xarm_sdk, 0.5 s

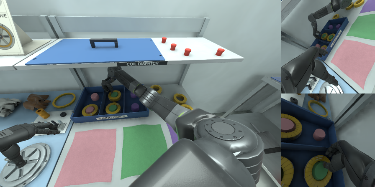R 663 -167 57, -9 -5 -99, 85 52 -10, 25, tips 15 26 124, 21 65 125, 4 66 125, -12 66 121, -26 67 109. L 370 184 203, 0 0 -100, -53 85 0, 96, tips 15 12 123, 21 -106 124, 4 -106 125, -13 -107 122, -28 -104 102. Base. Head -35 44. Camera 77 -47 591, 56 -42 -71, -58 -82 2
right.set_servo_cartesian([663.5, -167.1, 57.3, -174.2, 0.1, 121.5])
right.set_gripper_position(222)
right.move_thumb(15.3, 25.6, 124.4)
right.move_index(20.9, 64.9, 124.6)
right.move_middle(4.4, 66.4, 125.2)
right.move_ring(-12.4, 66.1, 121.3)
right.move_little(-26.0, 67.0, 109.0)
left.set_servo_cartesian([369.9, 184.2, 203.4, -179.9, -0.1, -148.2])
left.set_gripper_position(850)
left.move_thumb(15.1, 12.0, 123.1)
left.move_index(21.1, -105.6, 124.2)
left.move_middle(4.0, -106.2, 125.3)
left.move_ring(-12.5, -106.9, 121.5)
left.move_little(-28.1, -104.4, 102.2)
base.move(0.0, 0.0, 0.0)
head.move(-35.4, 43.5)

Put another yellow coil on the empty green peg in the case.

right.set_servo_cartesian([661.9, -168.1, 66.5, -174.0, 0.1, 121.4])
right.set_gripper_position(343)
right.move_thumb(15.3, 21.3, 124.3)
right.move_index(21.5, 80.2, 125.4)
right.move_middle(4.3, 71.3, 125.2)
right.move_ring(-12.5, 71.7, 121.3)
right.move_little(-29.7, 77.6, 109.6)
left.set_servo_cartesian([369.8, 184.1, 203.5, -180.0, -0.1, -148.2])
base.move(0.0, 0.1, 0.0)
